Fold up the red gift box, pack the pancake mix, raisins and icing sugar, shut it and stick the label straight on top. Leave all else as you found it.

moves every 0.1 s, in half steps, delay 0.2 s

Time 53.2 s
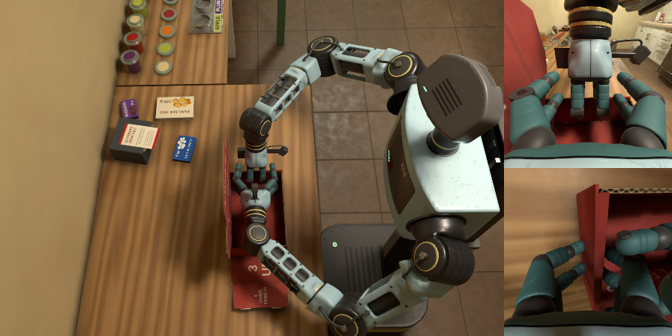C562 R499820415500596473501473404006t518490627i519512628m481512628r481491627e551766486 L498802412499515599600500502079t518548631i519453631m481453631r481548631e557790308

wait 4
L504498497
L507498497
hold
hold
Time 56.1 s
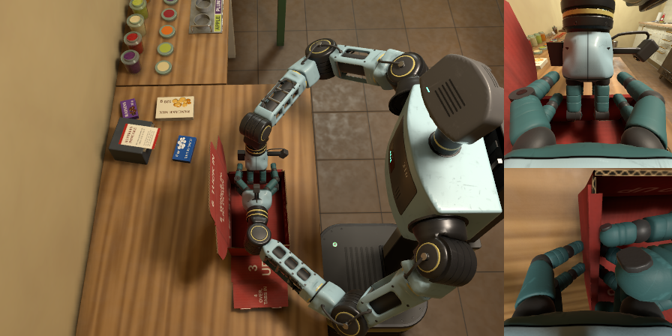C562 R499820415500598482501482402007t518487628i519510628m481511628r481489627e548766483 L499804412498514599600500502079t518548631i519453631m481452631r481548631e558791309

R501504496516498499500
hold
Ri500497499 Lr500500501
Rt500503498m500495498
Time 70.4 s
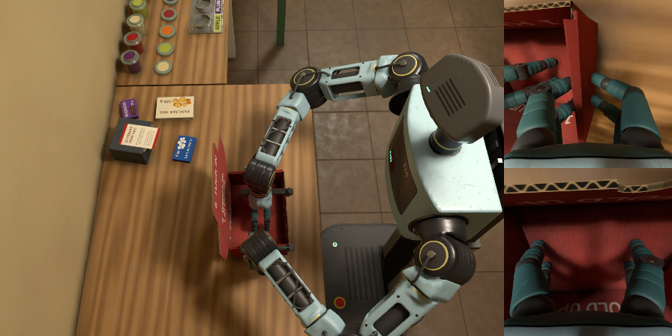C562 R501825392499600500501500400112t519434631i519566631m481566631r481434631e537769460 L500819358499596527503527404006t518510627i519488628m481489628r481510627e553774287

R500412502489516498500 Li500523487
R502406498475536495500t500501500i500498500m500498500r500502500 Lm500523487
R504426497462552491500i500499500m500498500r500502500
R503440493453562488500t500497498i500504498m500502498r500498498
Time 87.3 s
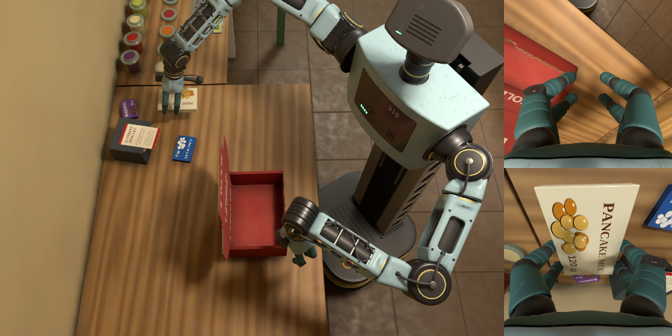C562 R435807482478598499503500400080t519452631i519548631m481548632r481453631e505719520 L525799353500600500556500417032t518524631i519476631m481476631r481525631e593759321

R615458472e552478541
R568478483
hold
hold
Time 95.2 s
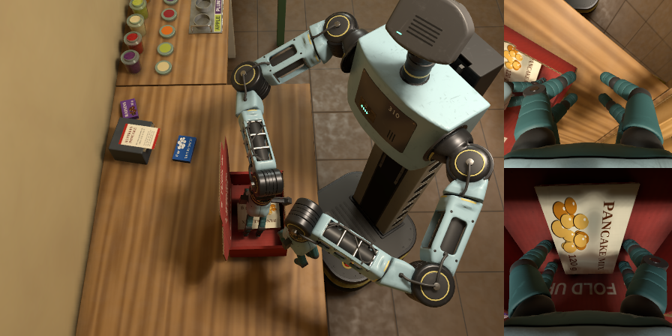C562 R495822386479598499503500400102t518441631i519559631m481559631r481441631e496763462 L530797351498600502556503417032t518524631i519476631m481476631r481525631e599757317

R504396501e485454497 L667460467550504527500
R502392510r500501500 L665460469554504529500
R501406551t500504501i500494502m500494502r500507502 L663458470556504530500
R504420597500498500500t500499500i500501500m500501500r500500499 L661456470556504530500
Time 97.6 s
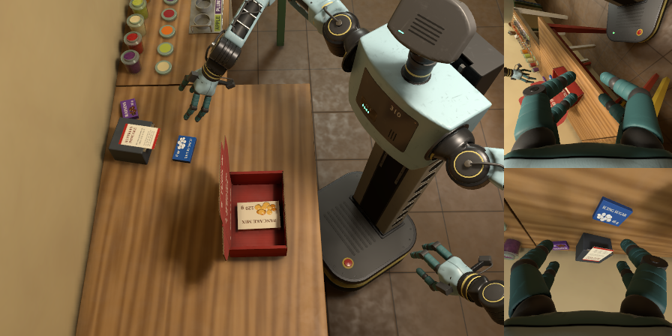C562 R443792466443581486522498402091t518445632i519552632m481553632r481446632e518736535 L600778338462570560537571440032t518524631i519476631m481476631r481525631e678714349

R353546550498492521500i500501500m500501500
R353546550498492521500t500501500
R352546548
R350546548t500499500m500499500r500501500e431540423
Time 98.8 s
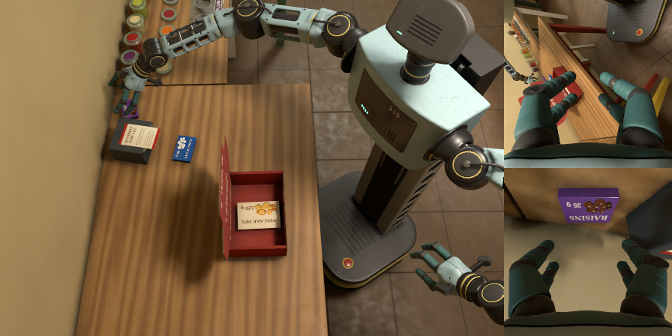C562 R388808483434572480528499404093t518445631i519555631m481554631r481445631e497750509 L600778338462571560537571440032t518524631i519476631m481476631r481525631e678714350

hold
hold
L500502500
hold
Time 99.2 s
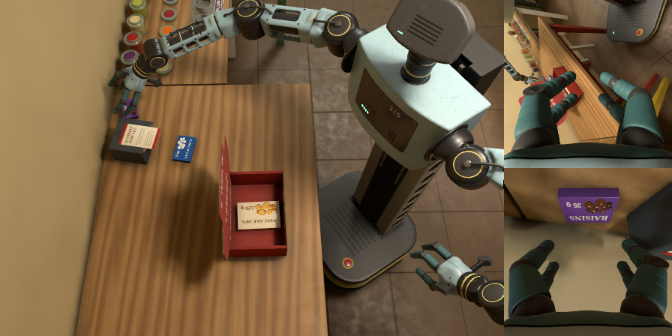C562 R387809482433572481528500404093t519445631i519555631m481554631r481445631e497751509 L600778338462570560537571440032t518524631i519476631m481476631r481525631e678714349

hold
hold
hold
R508522500
R514546501500502502500
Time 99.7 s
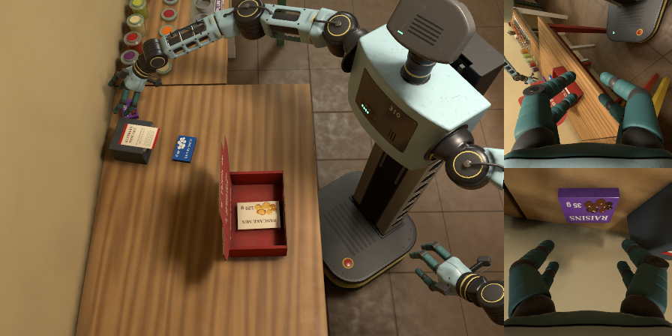C562 R388809482433572481528500404093t518445631i519555631m481554631r481445631e497751509 L599779338462570560537571440032t518524631i519476631m481476631r481525631e678714349

R514560501
R510560500r500501500
R506550501t500504501i500494501m500494501r500506501
R504540499t500505500i500496500m500496500r500505500
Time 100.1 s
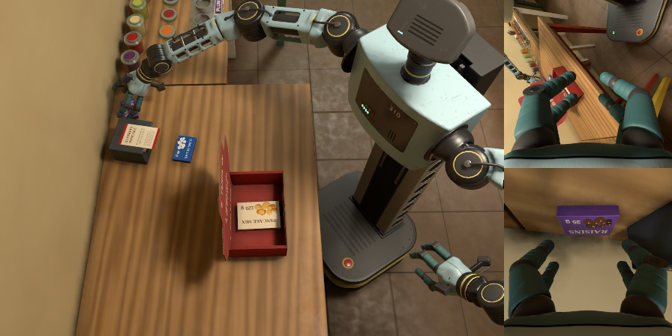C562 R389815483433572481527500404093t519445631i519555631m481554631r481445631e497752509 L600779338462570560537571440032t518524631i519476631m481476631r481525631e678714349

R502524502i500496500m500496500
R502514500t500502500i500496500m500497500r500504500
R502506502t500503500m500497500r500503500
Ri500497500m500497500r500504500
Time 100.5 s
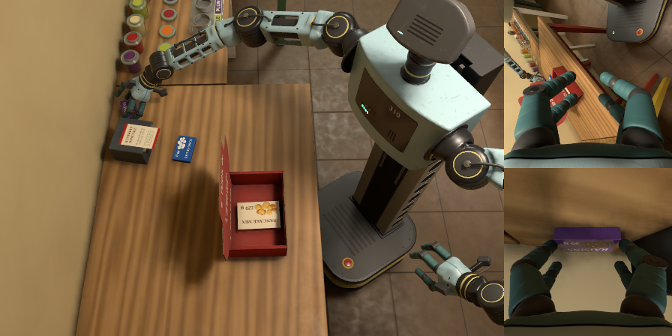C562 R389822483433572481527500404084t519450631i519550631m481550631r481450631e497756506 L599779338462570560537571440032t518524631i519476631m481476631r481525631e678714349

Rt500506500i500492500m500491500r500509500
R502498500t500501500i500498500m500498500r500502500
Rt500505500i500492500m500493500r500507500
Rt500500499i500500499m500500499r500500499
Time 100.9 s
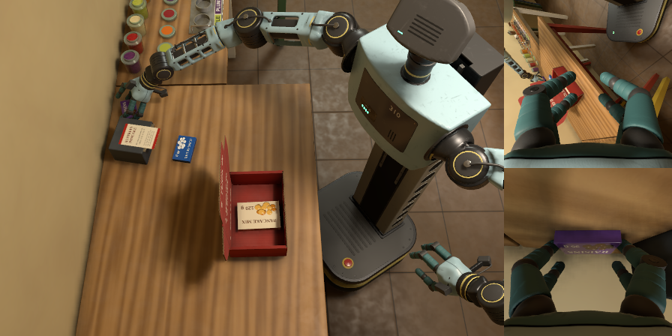C562 R389822483433572481527500404075t519455631i519545631m481544632r481457631e497756506 L600779338462570560537571440032t518524631i519476631m481476631r481525631e678714349

Rt500504500i500495500m500495500r500506500
Rt500507500i500490500m500491500r500510500
Rt500509500i500486500m500487499r500513499
Rm500490499
Rt500512499i500483498m500490498r500510498
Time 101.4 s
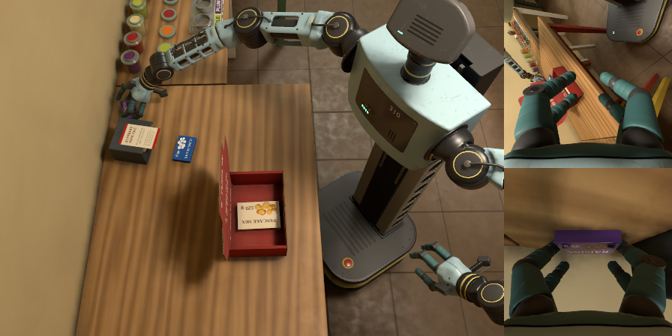C562 R389822482433572481527500404070t519457631i519543631m481535631r481466631e497756506 L600779338462570560537571440032t518524631i519476631m481476631r481525631e678714349

Rt500509500i500487499m500497500r500503500
R502488502t500507500i500490500m500502501r500498501
R504472499t500505500i500491500m500506501r500494501
R518432497i500493500m500506501r500494501
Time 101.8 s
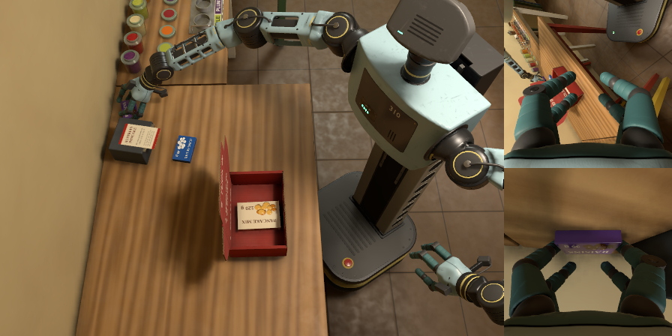C562 R389822483433572481527500404070t519458631i519543631m481528630r481473630e497756506 L599779338462570560537571440032t518524631i519476631m481476631r481525631e678714349

R539400493t500504500i500494500m500505500r500495500
R580400481500502500500m500504500r500496500
R618420470500504500500t500503500i500495500m500504500r500497500
R647448458500506500500r500497500
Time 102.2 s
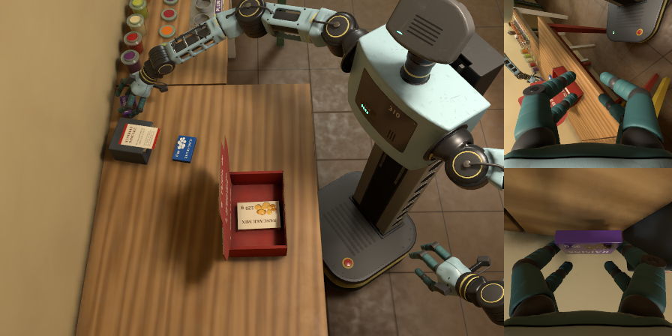C562 R394810481433572482527500404071t519457631i519544631m481535631r481466631e501749516 L599779338462570560537571440032t518524631i519476631m481476631r481525631e678714349

R660466452500506500500
R663476449498506498500i500494500m500500499r500499500
R663480447498508498500t500505500i500490500m500497500r500503500
R663482449498508498500t500507500i500488500m500495500r500505500
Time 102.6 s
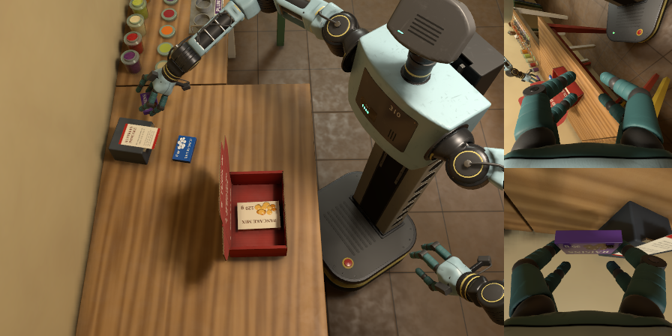C562 R417803475432571485523501403071t519457631i519544631m481537631r481464631e511742530 L600779338462570560537571440032t518524631i519476631m481476631r481525631e678714349

R663480449500508498500i500489500
R663482449500508498500t500506500i500491500m500498500r500502500
R661482450501508494500t500505500i500492500m500501500r500499500
R653484449507512474500t500504500i500493500m500503500r500497500
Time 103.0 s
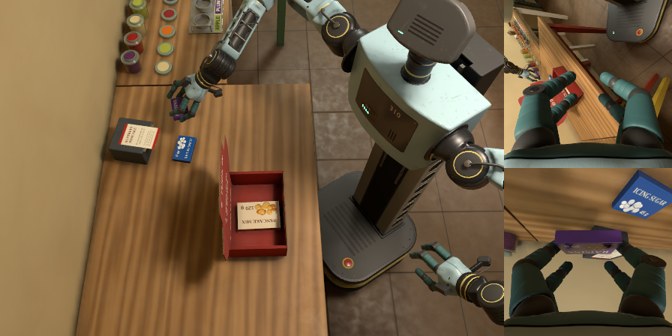C562 R443800467431572487518500402070t519457631i519544631m481533631r481468631e519737536 L600779338462570560537571440032t518524631i519476631m481476631r481525631e678714349

R647486448518518456500i500494500
R644488445533528447500t500503500i500495500m500503500r500497500e411542429
R642488445546536455500m500503500
R623486453548534475500r500498500
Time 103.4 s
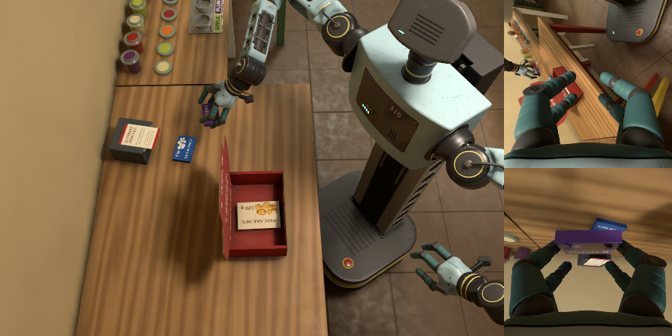C562 R467798459444583499509505401071t519457631i519544631m481536631r481466631e515739533 L600779338462570560537571440032t518524631i519476631m481476631r481525631e678714349

R602486461542528496500t500504500i500494500m500501500r500499500e404542369
R587488463534522508500t500505500i500490500m500497500r500502500e419502371
R579490467529518515500t500507500i500488500m500495500r500505500e425446359
R574490452521512525500m500495500e433420338 Le500500500
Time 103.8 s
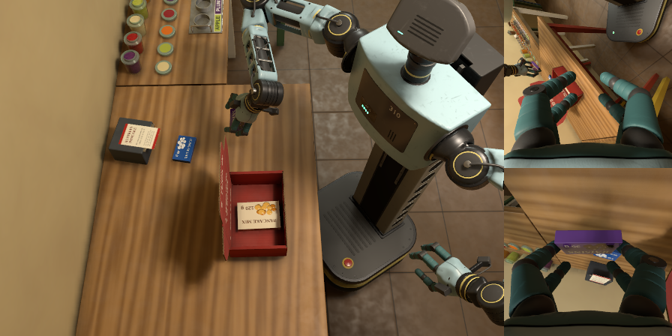C562 R483797453454585524495525403071t519457631i519544631m481537631r481464631e501746518 L599779338462571560538571440032t518524631i519476631m481476631r481525631e678714349

R575490425507502537500t500506500i500490500m500498500r500503500e449412304
R561492391483490540500t500505500i500492500m500501500r500499500e473414310
R541496368462476534500t500504500i500493500m500503500r500497500e495410342
R518502354451468521500i500494500e509430384 L502498502
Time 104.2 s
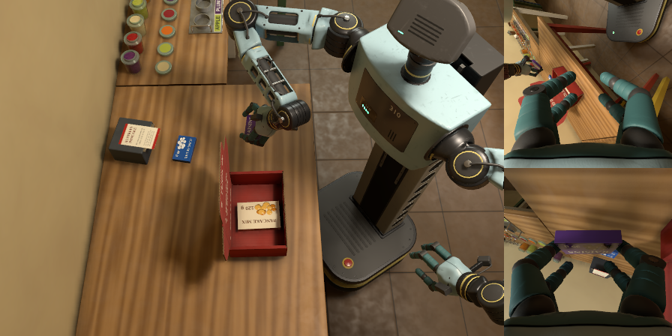C562 R497795441441574532486530406070t519457631i519544631m481533631r481468631e489734485 L599779338462571560538571440032t518524631i519476631m481476631r481525631e678714349

R502506349452468513500t500503500i500495500m500503500r500497500e512462412
R495510342462476505500r500497500e514492414
R490510337476484502500m500502500e519510403
R489510331r500499500e528518389
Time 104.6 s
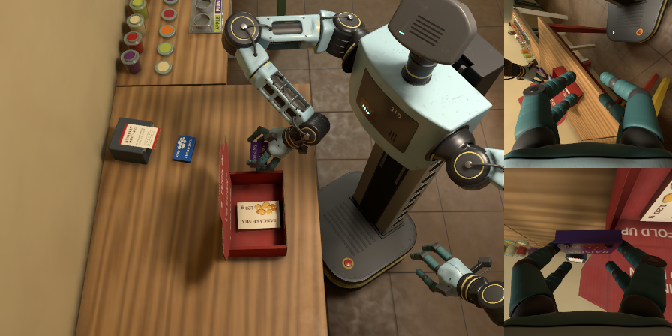C562 R498796417430572505499505400071t519457631i519544631m481536631r481465631e491726468 L600779338462571560537571440032t518524631i519476631m481476631r481525631e678714349

R490510329t500505500i500492500m500498500r500502500e537524383
R495508363t500506500i500489500m500496500r500504500e535522406
R498504415t500507500i500488500m500495500r500505500e524516443
Rt500506500i500490500m500497500r500503500e512508475
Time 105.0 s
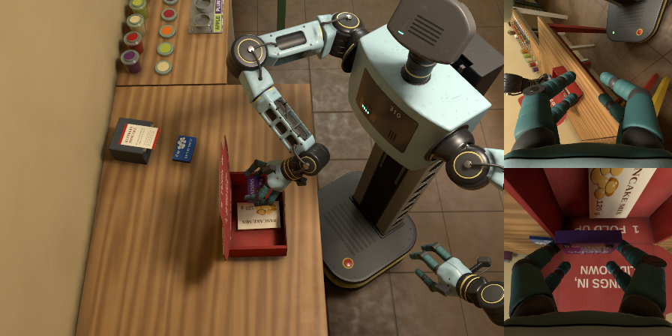C562 R497798393430571500502501400071t519457631i519544631m481536631r481465631e494728454 L600779337462570560538571440032t518524631i519476631m481476631r481525631e678714349

Rt500505500i500492500m500501500r500499500
Rt500504500i500493500
Ri500494500m500503500r500497500
R500504500t500503500i500495500m500503500r500497500
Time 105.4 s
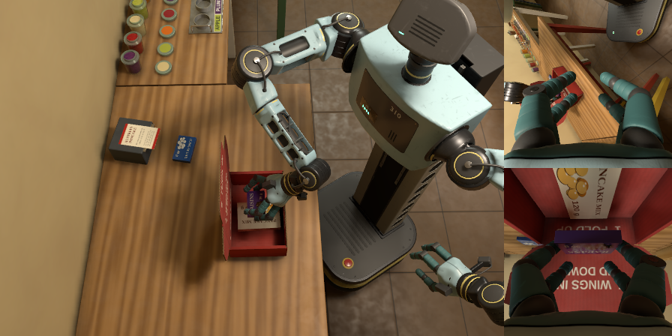C562 R496798386430572498503500400071t519457631i519544631m481534631r481467631e497730447 L600779338462571560537571440032t518524631i519476631m481476631r481525631e678714349

R500528502m500503500r500497500
R498554502i500495500
R497574505r500499500
R496580503t500505500i500491500m500498500r500502500
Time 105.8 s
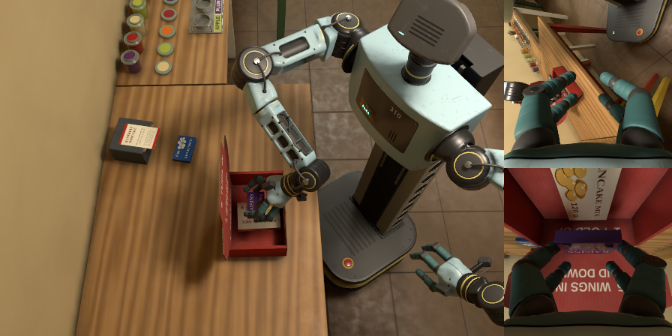C562 R496800386430572498503500400071t519457631i519544631m481537631r481465631e497731447 L600779337462570560537571440032t518524631i519476631m481476631r481525631e678714349

R498572502t500507500i500489500m500495500r500505500e508538486
R501558504i500488500e509528484
R503542504i500490500m500497500
R501528504t500504500i500494500m500500499r500500499
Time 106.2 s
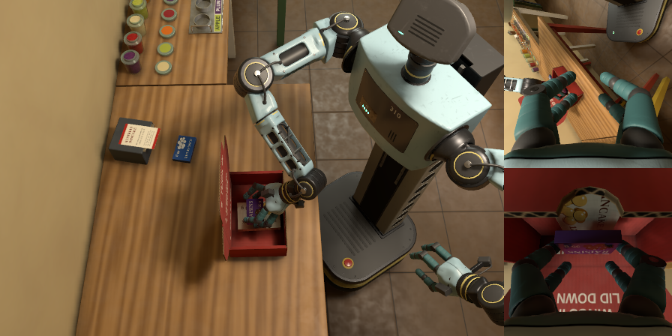C562 R496812386430572498503500400070t519457631i519544631m481534631r481467631e498738445 L600779337462570560537571440032t518524631i519476631m481476631r481525631e678714349

R500516502t500501500i500498500m500501500r500499500
Rt500499500i500501500m500503500r500497500
Rt500496500i500503500m500505500r500495500
Rt500495500i500505500m500508500r500492500
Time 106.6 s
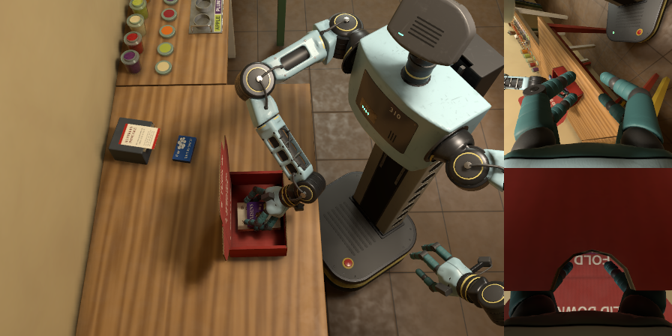C562 R496817386430572498503500400072t519456631i519545631m481534631r481468631e499740443 L600779338462570560537571440032t518524631i519476631m481476631r481525631e678715349

Rt500495500i500506500m500511500r500488500
Rt500500501i500501500
R501498504t500502500i500497500
Rt500497500i500502500m500508500r500491500
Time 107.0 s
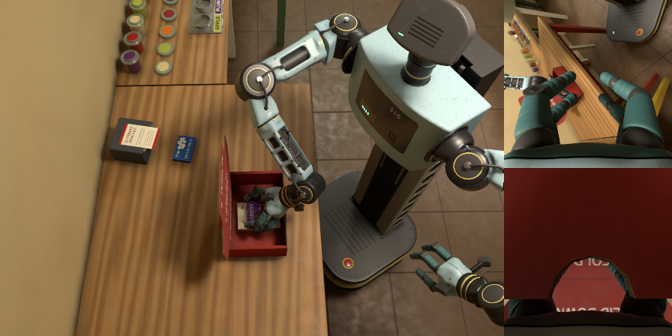C562 R496818386430572498503500400082t518452631i519550631m481544631r481457631e499740443 L600779337462570560537571440032t518524631i519476631m481476631r481525631e678715349

hold
Rr500495500
hold
hold
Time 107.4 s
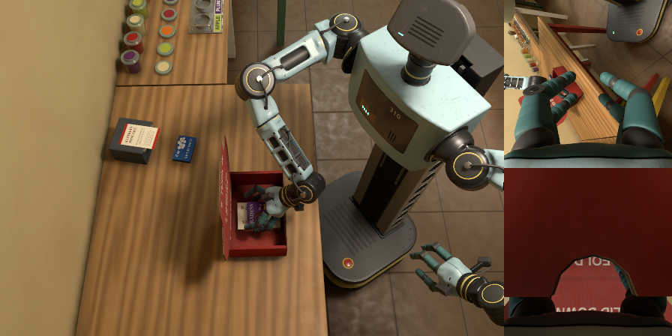C562 R496817386430572498503500400086t518449631i519551631m481551631r481449631e499740444 L600779337462570560537571440032t518524631i519476631m481476631r481525631e678715349

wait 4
R501498504
hold
hold
hold
R501480504t500496500i500504500m500504500r500496500
R499460504
R499438504
R498426502
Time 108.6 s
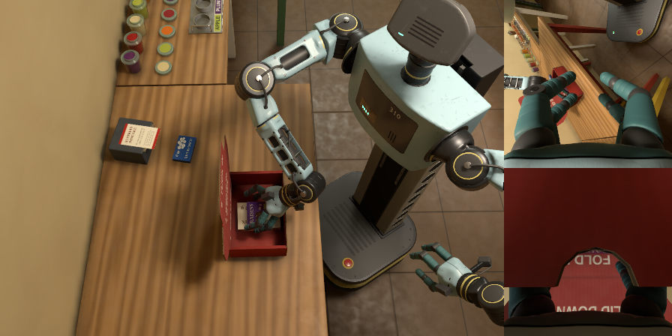C562 R496815386430572498503500400092t518446631i519554631m481554631r481447631e499739444 L600779337462570560537571440032t518524631i519476631m481476631r481525631e678715349

R500420502
R502422510500502500500t500499500i500501500m500501500r500499500
R506442556e482458544
R510464608500502498500t500499500i500502500m500501500r500498500
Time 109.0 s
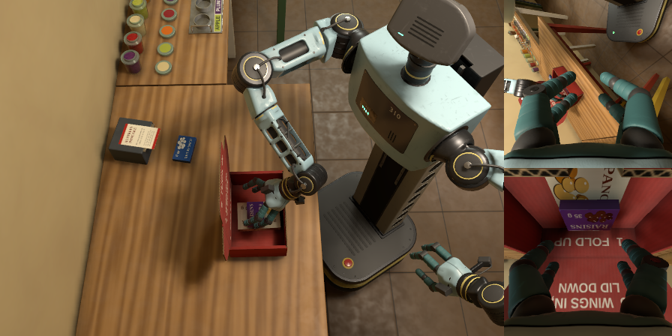C562 R496803386430572498503500400094t518445631i519555631m481555631r481445631e497733447 L600779338462570560537571440032t518524631i519476631m481476631r481525631e678715349

R514482650500502488500m500501500
R515490670500506478500t500499500m500502500r500498500
R517492676508514464500t500499500i500501500
R516492674516522456500t500498500i500501500e488488667
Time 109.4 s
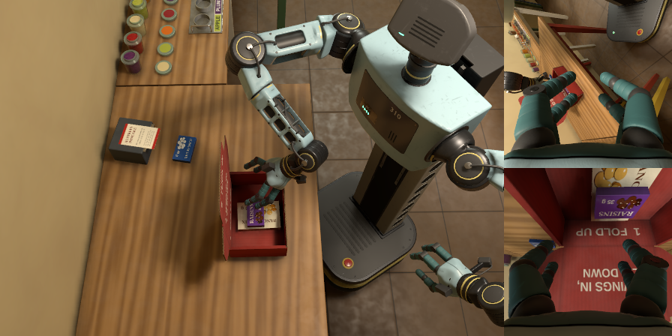C562 R497798405434575498502499400097t518444631i519557631m481556631r481443631e491728463 L600779338462570560537571440032t518524631i519476631m481476631r481525631e678714349

R514492670526528444500t500499500r500499500e507492666
R513492666531530435500t500499500i500501500m500501500r500499500
R509492667525526424500i500501500r500499500
R501496667512518422500t500499500i500502500m500502500r500499500
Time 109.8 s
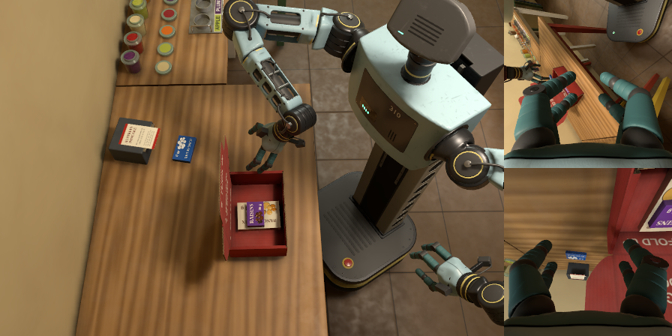C562 R499798429453587511493508401099t518442631i519557631m481558631r481442631e490727484 L600779338462570560537571440032t518524631i519476631m481476631r481525631e678714349

R469504650489508441500t500499500m500501500r500499500
R434516624470500469500t500498500m500501500r500498500
R395528570465500496500t500499500
R367534519470502512500t500499500i500501500m500501500
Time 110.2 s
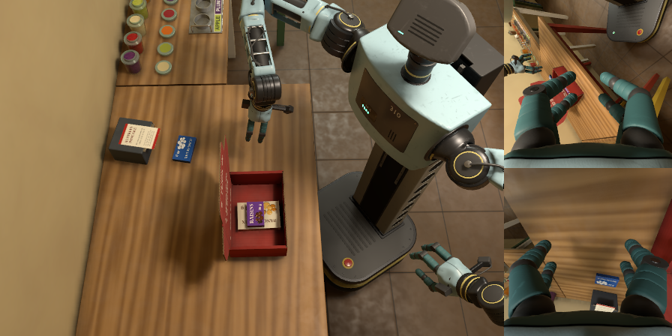C562 R496798456491599514490513401103t518441631i519560631m481559631r481441631e505734524 L600779338462570560537571440032t518524631i519476631m481476631r481525631e678714349

R348538480480504504500m500501500
R337540457490506490500t500499500i500502500m500502500r500499500e433480425
R334540450494506481500i500501500e415478396
R333538446497506482500t500499500i500501500r500499500e413480374
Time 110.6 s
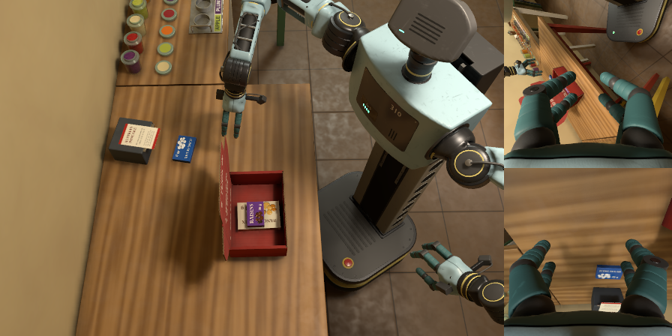C562 R474803456491600501488500401105t518439631i519561631m481561631r481439631e507735526 L600779338462570560537571440032t518524631i519476631m481476631r481525631e678714349

R335536445498504488500t500499500r500499500
R346534449
R389526462
R439516477499500504500
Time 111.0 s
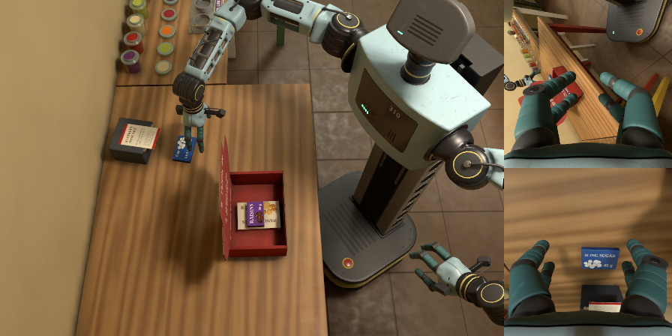C562 R452809449501600500486501401108t518438631i519562631m481562631r481438631e497733511 L599779338462571560538571440032t518524631i519476631m481476631r481525631e678714349

R476506492
hold
hold
hold
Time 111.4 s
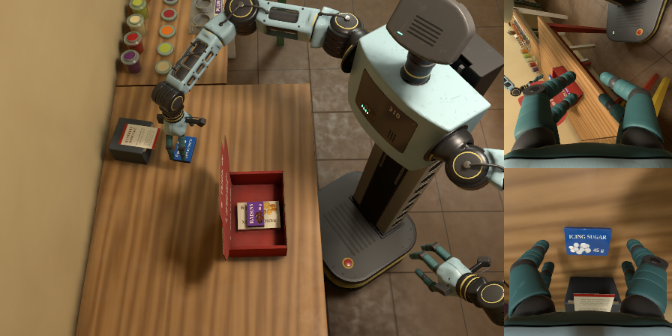C562 R441811445501600500486500401108t518438631i519562631m481562631r481438631e492735498 L600779338462570560537571440032t518524631i519476631m481476631r481525631e678714349

R498526500500504502500
R496548501500508502500
R498562500
R498560502t500501501i500499501m500498501r500502501
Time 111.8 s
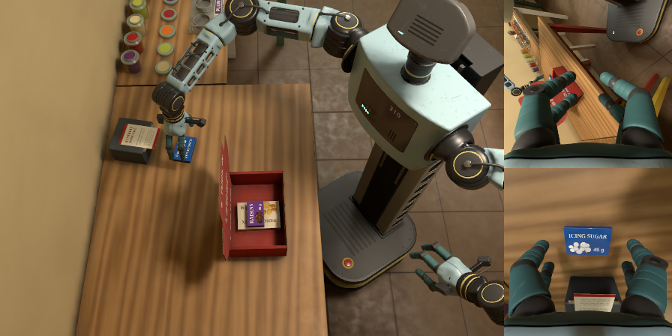C562 R440814444500600500484500401108t518438631i519562631m481562631r481438631e491736497 L600779338462570560537571440032t518524631i519476631m481476631r481525631e678714349

R500550502t500505501i500493502m500493502r500508502
R502540502t500505500i500495500m500496500r500505500
R500526502t500502501i500496501m500496501r500504501
R502516502t500502499i500499499m500499499r500502499
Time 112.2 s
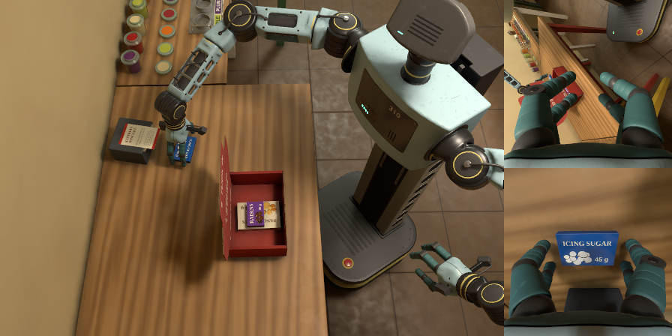C562 R440822445500600500483500402102t518441632i519559632m481558632r481442632e491739495 L600779338462570560537571440032t518524631i519476631m481476631r481525631e678714349

Rr500500499
Rt500503500i500497500m500496500r500504500
Rt500502500i500498500m500498500r500501500
Rt500503501i500496501m500496501r500505501
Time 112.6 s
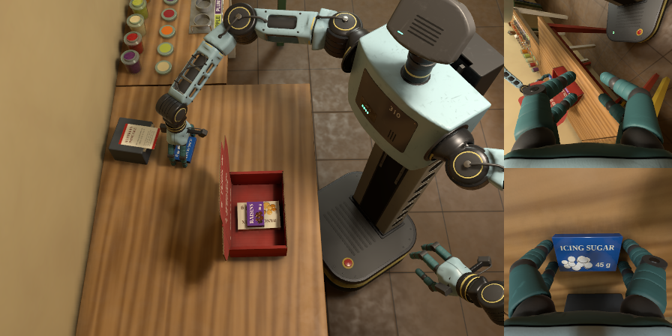C562 R440825445499600500483500402095t518445631i519555632m481555632r481445631e491741495 L600779338462570560537571440032t518524631i519476631m481476631r481525631e678714349

Rt500501499i500499499m500500499r500500499
Rt500502500i500496500m500496500r500505500
Rt500506501i500491501m500490501r500510501
Rt500510501i500485501m500485501r500516501
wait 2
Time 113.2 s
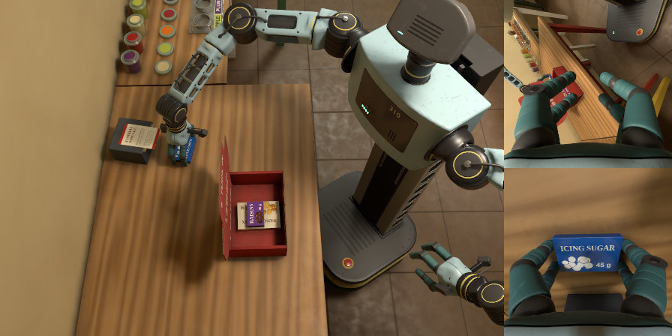C562 R440825445499600500483500402088t518448632i519552632m481552632r481449631e491741495 L600779338462570560537571440032t518524631i519476631m481476631r481525631e678714349

Rm500487501
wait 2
R500498500
R500490500
R502472502e498484502
R509430502e504466524
R523388506e512448541
R556370514500498500500
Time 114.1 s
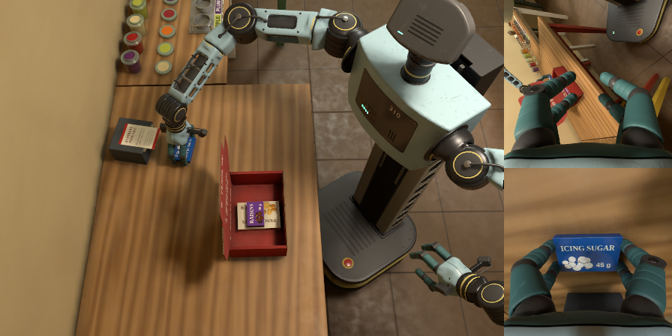C562 R440823444499600500483500402085t518450632i519550632m481551632r481450632e491739496 L599779338462570560537571440032t518524631i519476631m481476631r481525631e678714349

R592374522500494498500
R625400526500492498500
R647426523500490498500
R662454517502490498500
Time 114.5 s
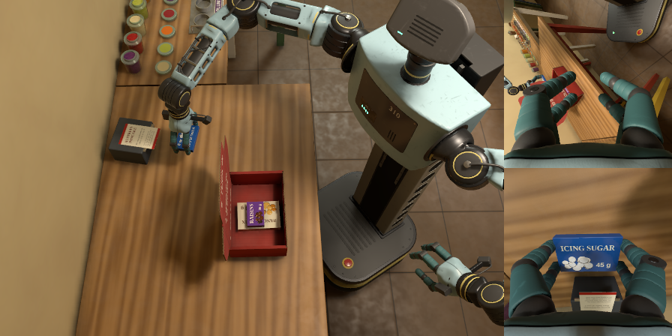C562 R449804446499600500484499401085t518450632i519550632m481551632r481450632e496731508 L600779338462570560537571440032t518524631i519476631m481476631r481525631e678714349

R669476511502490498500
R672490507502490498500
R671498499501490496500e530506539
R657502469501490496500e497494496
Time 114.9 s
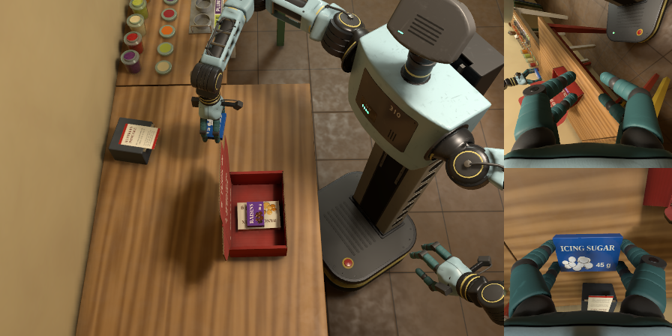C562 R474797449498600500489500401085t518450632i519550632m481551632r481450632e503732521 L600779338462570560537571440032t518524631i519476631m481476631r481525631e678714349

R633504430501490496500e461478444
R587508388501490496500e432466389
R545510357500490498500e424464355
R511510339498490500500e434472329
